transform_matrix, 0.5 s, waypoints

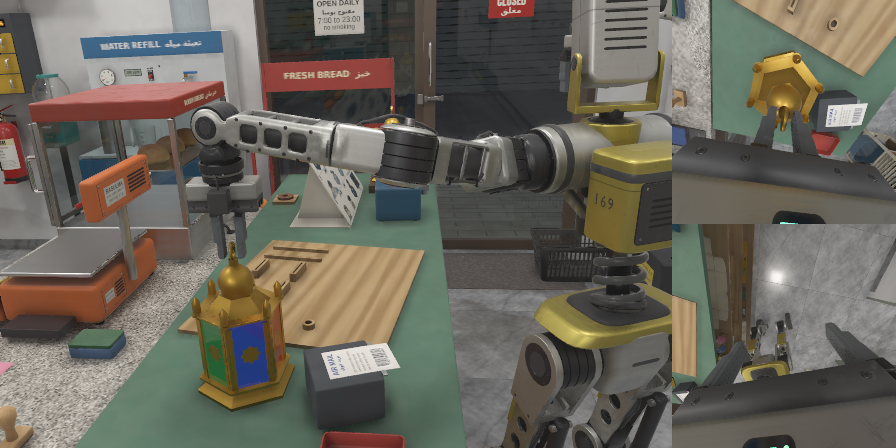R 388 -218 415, 0 0 -100, 0 -100 0, 110. L 46 713 253, 0 0 -100, -35 -94 0, 22. Base. Camera -832 767 603, 91 -24 -34, -27 -96 -5
right matrix: 1.000 -0.001 0.001 0.388 -0.001 -1.000 0.002 -0.218 0.001 -0.002 -1.000 0.415; gripper: 0.110
left matrix: 0.937 -0.348 0.003 0.046 -0.348 -0.937 -0.001 0.713 0.003 0.000 -1.000 0.253; gripper: 0.022
base: 0.000 0.000 0.000

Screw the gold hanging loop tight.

right matrix: 1.000 -0.001 0.001 0.388 -0.001 -1.000 0.001 -0.217 0.001 -0.001 -1.000 0.416
left matrix: 0.935 -0.354 0.003 0.046 -0.354 -0.935 -0.002 0.714 0.003 0.001 -1.000 0.264
